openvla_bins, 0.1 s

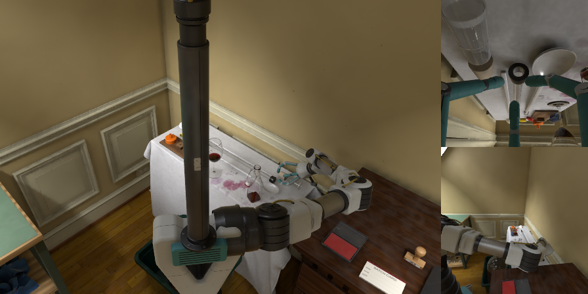R 310 147 1755, -53 24 82, -84 -1 -54, 35, tips 0 -23 199, 21 12 199, -21 12 199. Base. Camera 1992, 2 -77 -64

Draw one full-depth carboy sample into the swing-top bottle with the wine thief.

128 133 132 128 128 128 52 128 128 128 128 128 128 128 128 128 128 128 128
